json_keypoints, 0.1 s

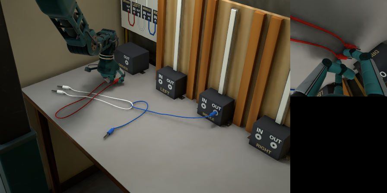R 475 254 833, 39 15 -91, 85 31 42, 35, tips 0 30 107, 21 12 152, -20 12 153. Base. Camera -310 -824 1638, 56 61 -56, 74 -67 1
{"arm": {"points": [427.3, 235.6, 942.0, 451.4, 245.2, 821.7, 498.0, 262.3, 844.9], "thumb": [0.0, 29.6, 107.0], "index": [20.6, 11.9, 152.3], "middle": [-20.5, 11.8, 153.0]}, "base": [0.0, 0.0, 0.000]}

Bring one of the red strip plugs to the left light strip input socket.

{"arm": {"points": [427.2, 235.7, 942.1, 455.0, 246.6, 823.6, 494.1, 261.0, 843.0], "thumb": [0.0, 29.6, 106.9], "index": [12.6, 6.9, 152.3], "middle": [-12.5, 6.8, 152.0]}, "base": [0.1, 0.0, -0.001]}
